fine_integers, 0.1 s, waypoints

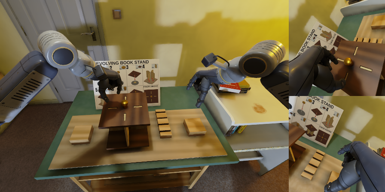R 494 -225 282, -1 26 -97, 100 1 0, 61, tips 14 -5 124, 15 98 125, 6 43 74, -10 40 66, -22 39 59. L 508 88 288, 1 1 -100, -77 64 0, 27, tips 15 -18 124, 15 -76 125, 6 -43 74, -10 -41 65, -21 -39 59. Base. Camera 119 -8 605, 76 -5 -64, -7 -100 0
49418,-22520,28241,-20659,-20900,-2724,6121,1443,-531,12428,1466,9847,12550,607,4334,7420,-960,4039,6603,-2169,3906,5943,50812,8775,28833,-13303,28369,31,2711,1518,-1766,12396,1520,-7605,12526,647,-4349,7420,-977,-4086,6505,-2143,-3867,5921,0,0,0

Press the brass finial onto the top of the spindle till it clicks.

49392,-22442,28274,-20656,-20911,-2728,6003,1451,-521,12431,1458,9800,12574,598,4335,7412,-960,4042,6618,-2161,3918,5925,47690,17341,29529,-13371,28426,2,2766,1445,-1686,12398,1515,-7552,12521,649,-4350,7432,-977,-3987,6605,-2048,-3874,5899,0,-45,-2
